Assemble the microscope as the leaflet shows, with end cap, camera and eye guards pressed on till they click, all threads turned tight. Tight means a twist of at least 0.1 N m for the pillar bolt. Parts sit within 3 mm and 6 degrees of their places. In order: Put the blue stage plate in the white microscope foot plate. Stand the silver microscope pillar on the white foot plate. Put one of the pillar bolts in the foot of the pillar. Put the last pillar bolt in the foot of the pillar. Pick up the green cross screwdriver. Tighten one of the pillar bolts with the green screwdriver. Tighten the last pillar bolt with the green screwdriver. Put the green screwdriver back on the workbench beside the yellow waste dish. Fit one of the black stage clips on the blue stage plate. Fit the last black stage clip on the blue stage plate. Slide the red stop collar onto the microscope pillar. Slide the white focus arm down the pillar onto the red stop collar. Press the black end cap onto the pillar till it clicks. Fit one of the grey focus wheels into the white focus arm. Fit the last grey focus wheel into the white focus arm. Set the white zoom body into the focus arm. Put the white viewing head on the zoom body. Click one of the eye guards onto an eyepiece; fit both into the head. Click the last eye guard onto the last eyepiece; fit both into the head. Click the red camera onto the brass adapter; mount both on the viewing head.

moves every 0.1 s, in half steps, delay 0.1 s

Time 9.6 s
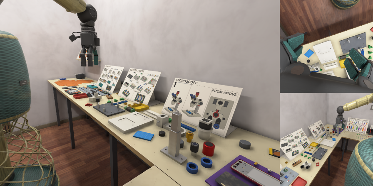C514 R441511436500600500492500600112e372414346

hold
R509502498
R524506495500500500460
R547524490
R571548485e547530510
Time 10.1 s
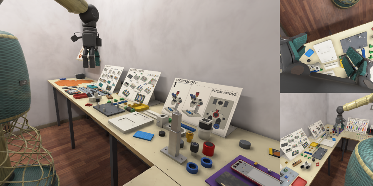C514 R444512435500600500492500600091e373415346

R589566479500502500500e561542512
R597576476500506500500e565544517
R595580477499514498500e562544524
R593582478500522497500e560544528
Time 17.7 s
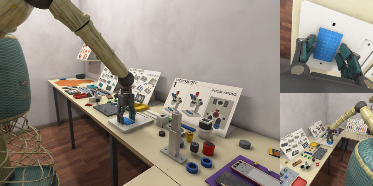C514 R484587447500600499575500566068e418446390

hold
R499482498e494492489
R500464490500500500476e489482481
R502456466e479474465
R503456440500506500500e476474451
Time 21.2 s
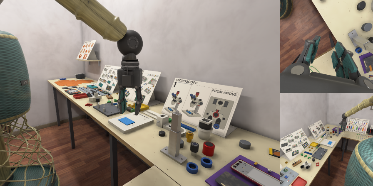C514 R495546387500600500599500484044e394425358

B500500565
B500500566
R501500502 B500500561
B500500551
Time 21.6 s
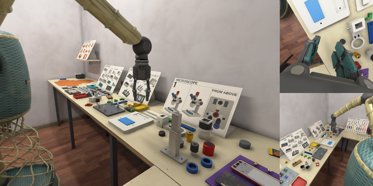C514 R505546429500600499600500503044e411425381

R499498498 B500500536
R496498495 B500500518
R498498494
R498500494
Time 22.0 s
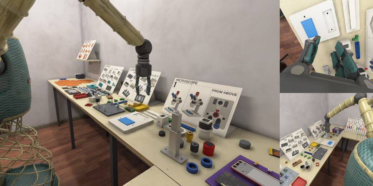C514 R507546448500600499599500512044e419424396

hold
hold
hold
R500498500
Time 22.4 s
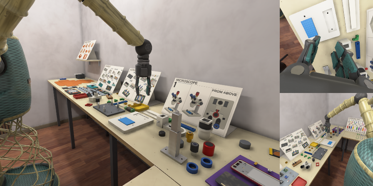C514 R506546448500600499599500512044e419424396

hold
hold
hold
R508500487
R519500466
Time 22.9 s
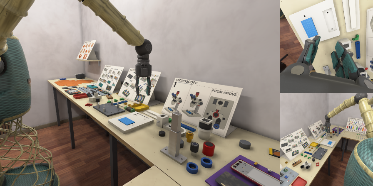C514 R507546448500600500599500511044e419424396

R535488437500504500500
R547474415500512500500e502512456
R555464402500530500500e501512457
R558462397500546500500e500510470
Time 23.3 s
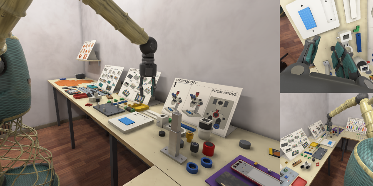C514 R513543435500600500600500508044e419426389

R560468393500556500500e504512482
R559474394500560500500e509514488
R555482392500562500500e513518490
R554488388499564498500e516524488
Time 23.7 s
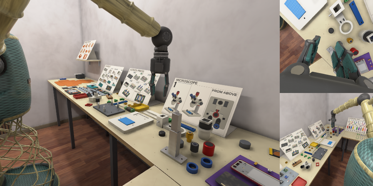C514 R526537412500600500595500469044e420429384

R547500385499560498500e517530483
R538512390497550500500e519534479
R524520418498532501500e516530481
R514524445499518498500
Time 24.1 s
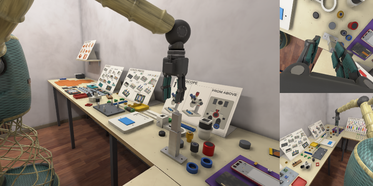C514 R536536388500600500573500432044e423436380

R505514476499508498500
R500504493
hold
R500500500
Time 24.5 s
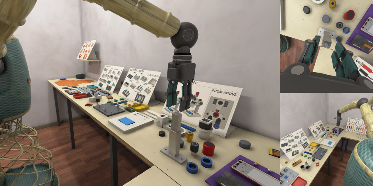C514 R538540380500600500567500426044e425439378

hold
hold
R497516502
R497534502
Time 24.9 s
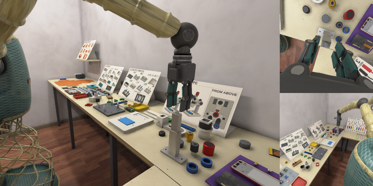C514 R538540380500600500567500426044e425439378

R498550501
R498554501
R498544501
R498528501
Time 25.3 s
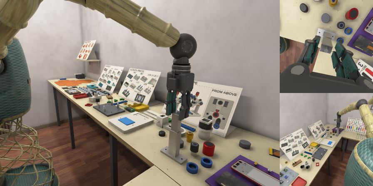C514 R538550380500600500567500426044e428443378

R498510501
hold
R498498501
hold
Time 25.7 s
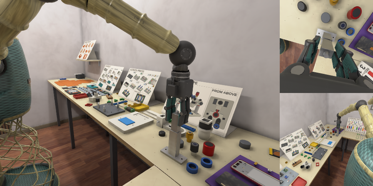C514 R538554380500600500567500426044e429444378

R498498501500500500472
R498498501
hold
hold
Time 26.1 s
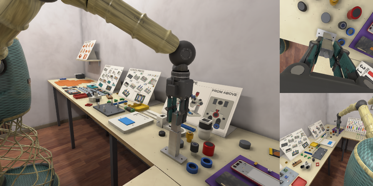C514 R537554380500600500567500426030e429444378

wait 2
R500480503500498500500e495496494
R498464507500494500500e490486493
R492452523500480500500e485478496
R485448546499464498500
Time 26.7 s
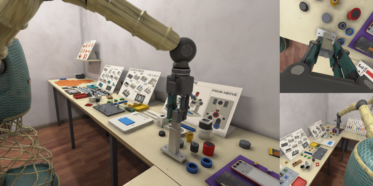C514 R537550381499600500570500428030e428443378

R479452565499446498500
R474456576502434499500
R474462576502430499500e483484487
R475466571502428499500e485488484
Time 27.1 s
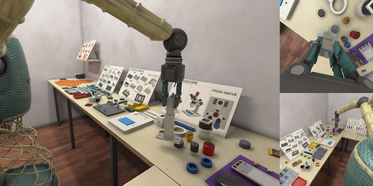C514 R533541395500600500593500463030e424437378

R478472564502428499500e488490487
R478472564502428499500e490492487
R474474566499428498500e493496488
R474478562499428498500
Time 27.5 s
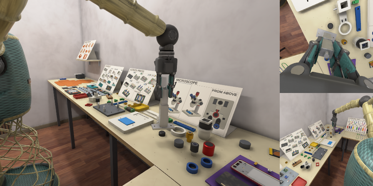C514 R529536409501600500599499517030e421434376

R474482559502428499500
R474486559502428499500
R471486559499430498500e497502490
R470488560499428498500e500506490
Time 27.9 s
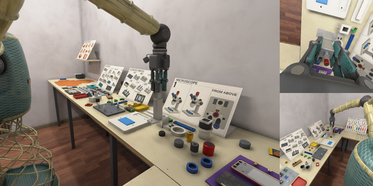C514 R524534422502600501575498566030e420434374

R470490560499428498500e501506492
R467494559499428498500e502506493
R468496561499428498500e505508496
R466500562499428498500e508512497
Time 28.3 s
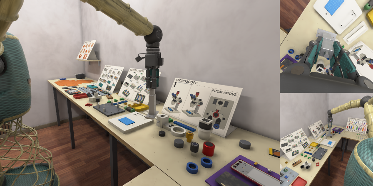C514 R517533435503600501530499595030e420435373

R465506563499430498500
R466510565499430498500
R464514569499428498500
R462514573499428498500e517516513
